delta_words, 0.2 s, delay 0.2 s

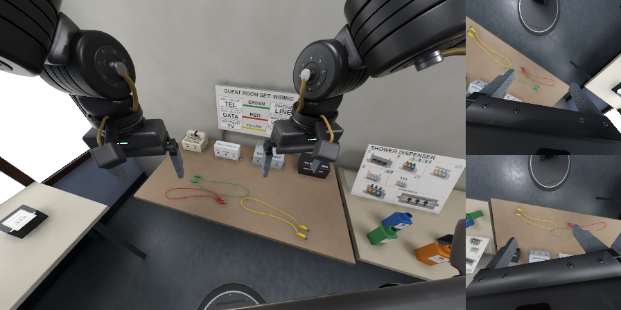R 133 272 236, 0 100 1, -99 0 -10, 110. L -175 261 212, 0 100 1, -99 0 -10, 110. Base. Camera 1622, 0 69 72, 100 0 0

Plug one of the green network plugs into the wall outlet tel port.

R left 3 down 2 away 8 tipaway 0 L left 2 down 2 away 8 tipaway 0 B593504546
